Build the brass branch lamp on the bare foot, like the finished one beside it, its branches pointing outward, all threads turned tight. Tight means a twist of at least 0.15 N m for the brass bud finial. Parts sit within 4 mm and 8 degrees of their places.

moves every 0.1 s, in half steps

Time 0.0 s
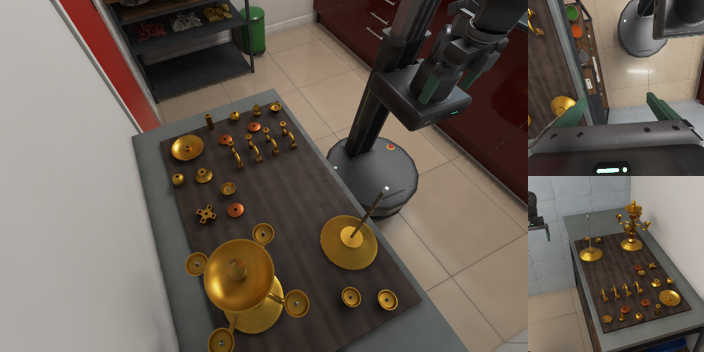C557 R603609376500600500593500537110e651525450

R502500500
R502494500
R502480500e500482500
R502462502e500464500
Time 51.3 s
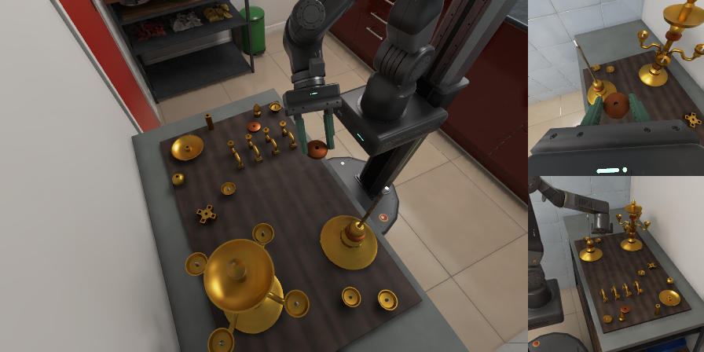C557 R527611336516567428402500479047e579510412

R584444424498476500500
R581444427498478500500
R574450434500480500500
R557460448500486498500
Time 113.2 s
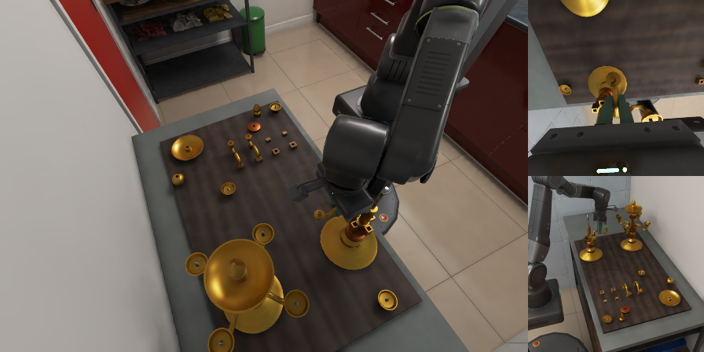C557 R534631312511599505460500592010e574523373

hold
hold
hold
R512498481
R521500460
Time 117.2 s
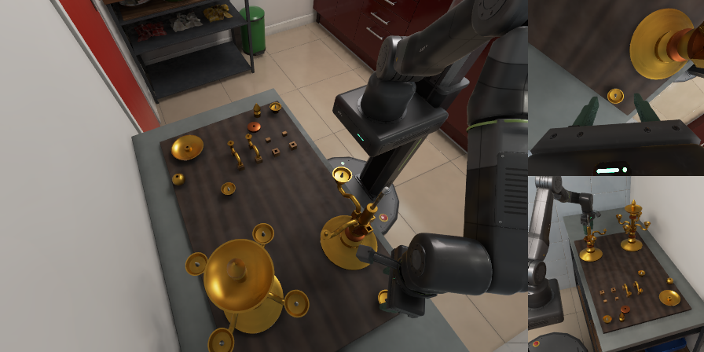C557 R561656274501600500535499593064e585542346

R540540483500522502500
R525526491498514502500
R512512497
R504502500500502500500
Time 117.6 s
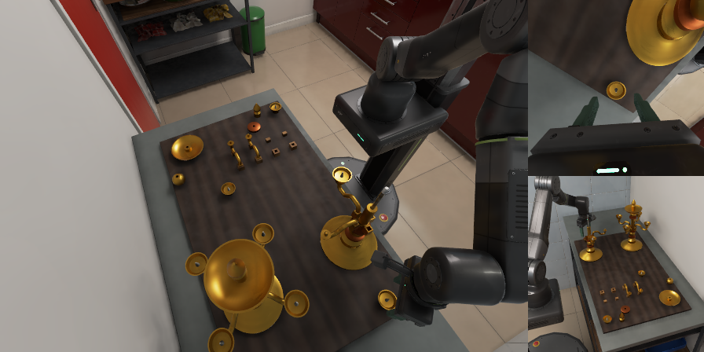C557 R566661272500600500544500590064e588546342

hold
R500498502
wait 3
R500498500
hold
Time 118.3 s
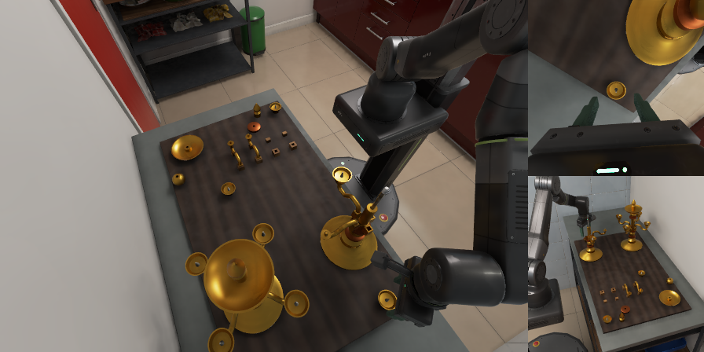C557 R566661271500600500544500590064e588546342

hold
hold
R500516504
R500536504
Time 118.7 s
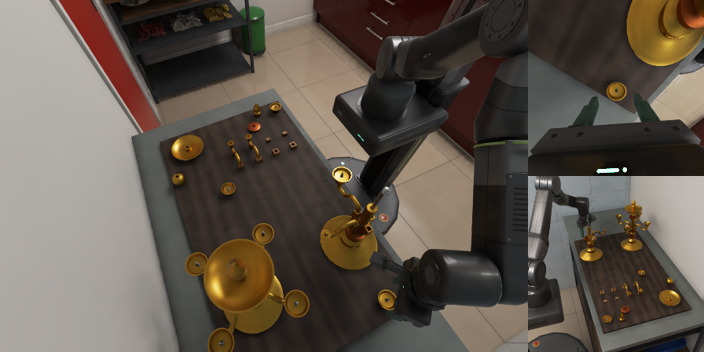C557 R566664271500600500544500590064e588547341

R500542504
R500536504
R500530504
R502524504
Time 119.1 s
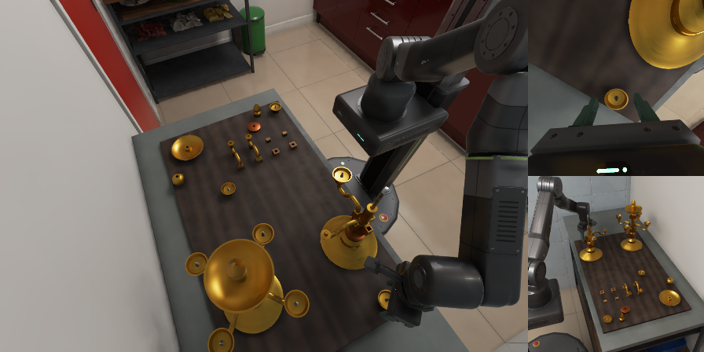C557 R566672272500600500544500590064e588551338

R502512502
R500502502
hold
R500498502500500500460
R502498502500500500460
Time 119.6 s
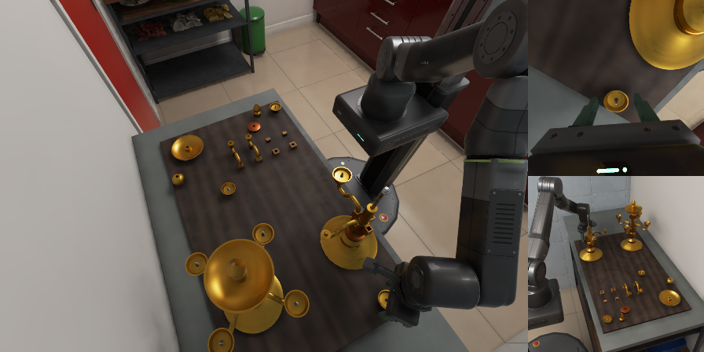C557 R566673272500600500544500590064e588552337

R502500502500500500460
hold
R500498502500500500460
R500498502500500500490
R500498502500500500490
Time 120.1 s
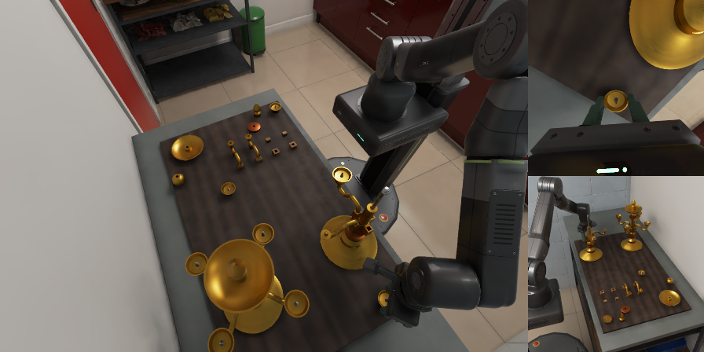C557 R566673272500600500544500590043e588552337

R500498502498500500490
hold
R502498502500500500500
hold
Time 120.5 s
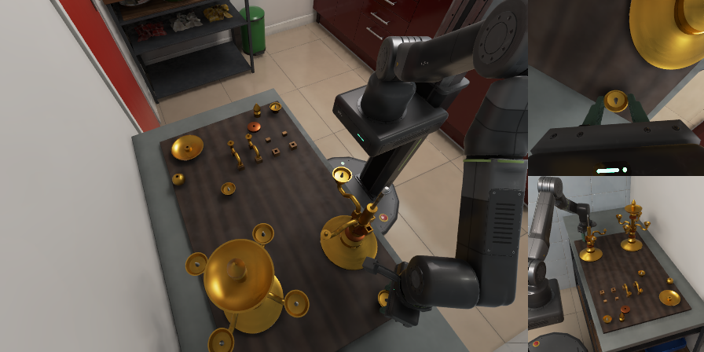C557 R566673272500600500544500590043e588552337

R500498502
hold
hold
hold
R498474504500502500500
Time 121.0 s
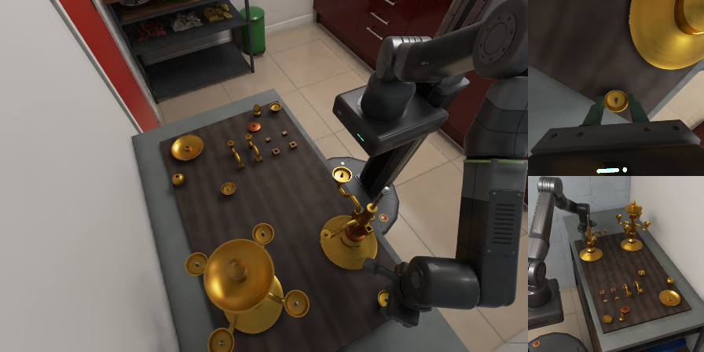C557 R566673272500600500544500590043e588552337

R491448509500504500500
R475428521500512500500
R458420531500522500500
R443414539500530500500
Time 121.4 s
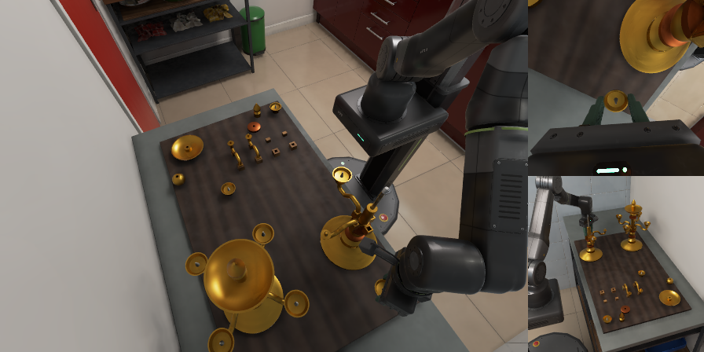C557 R559657276500600500555500584043e585543344

R434414546500532500500
R430414548500534500500
R430414548500536500500
R432414548502536500500
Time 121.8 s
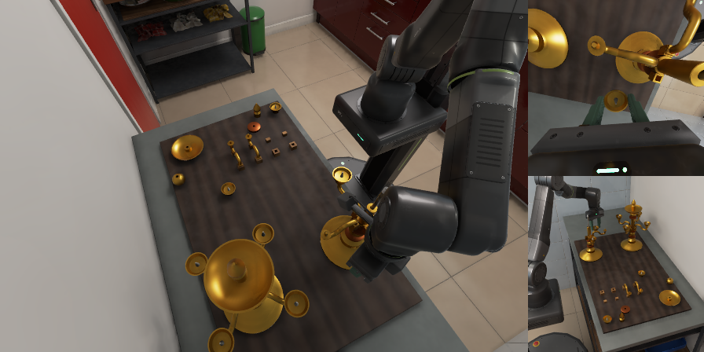C557 R543638287501600499575500566043e579533357

R434416546502534500500
R439422541500530502500
R447432536500526502500
R462450528500520500500
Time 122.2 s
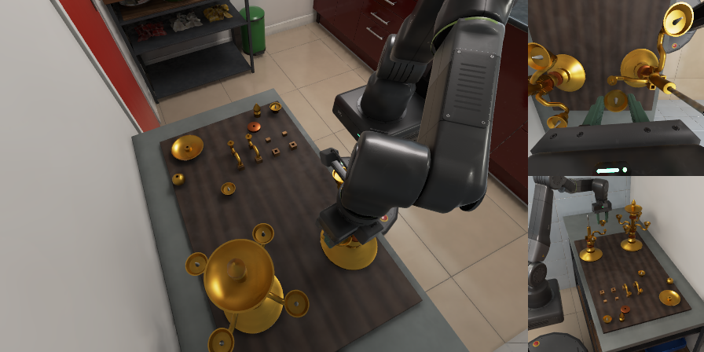C557 R530622295500600500588500548043e575527367

R476468519500512500500
R489484511500506500500
hold
hold
hold
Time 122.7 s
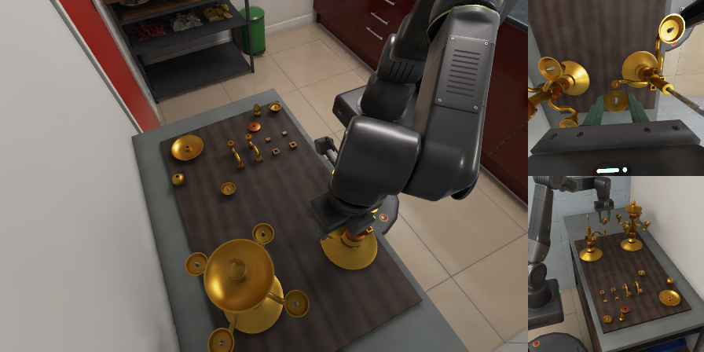C557 R528620296500600500590500544043e574526369

hold
R497510510502500496500
R492522515503500494500
R492528513501500494500
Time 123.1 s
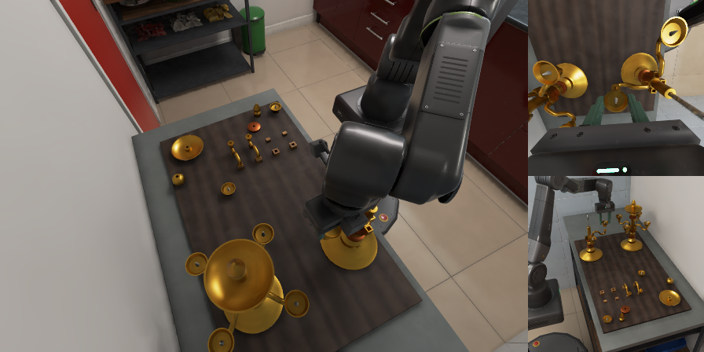C557 R527623298503600501590497544043e573526368

R497526510
R501520506
R503514504
R502506502
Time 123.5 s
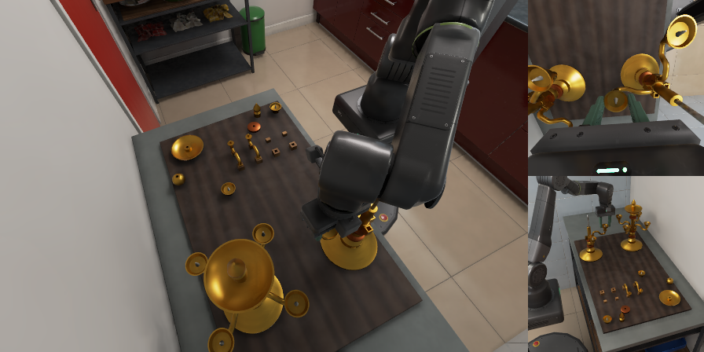C557 R527628299504600501590496544043e571527367

hold
R502498502
hold
hold
hold
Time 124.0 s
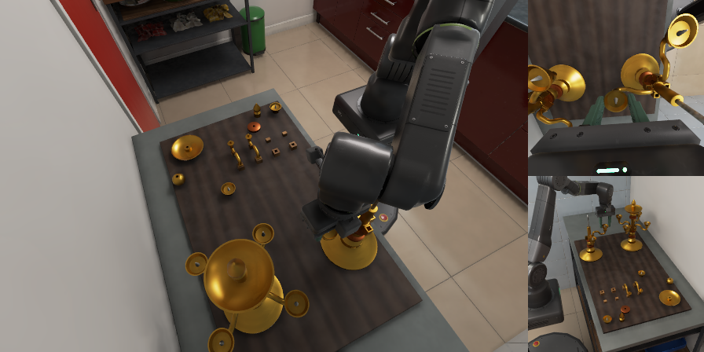C557 R527628299504600501590496544043e571528367

R500504504
R502510504500500500516
R502508502
hold
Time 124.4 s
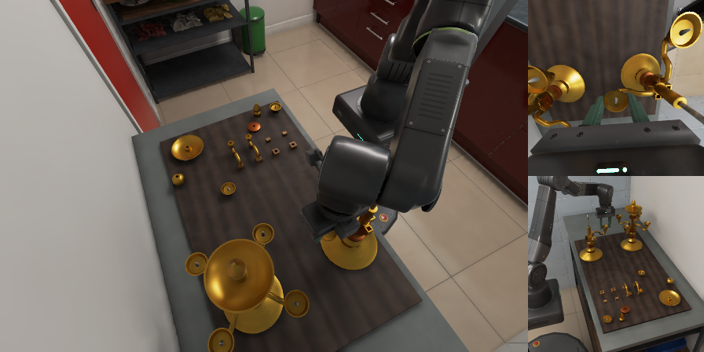C557 R527630299504600501590496544054e571528366

hold
hold
hold
R499478506
R497462512
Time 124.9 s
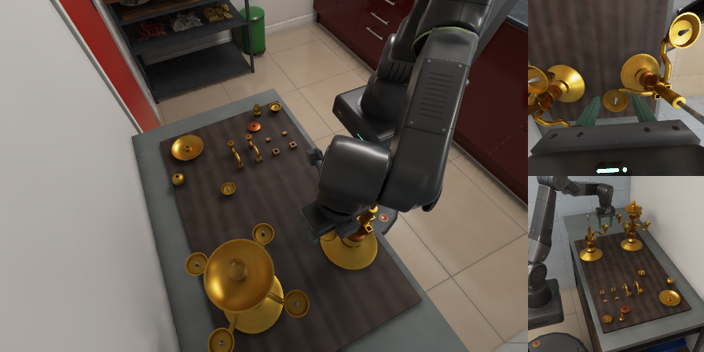C557 R527628299504600501590496544059e571528367

R486472535
R475496559498500500472
R462518582496500500500
R456532597496500500500
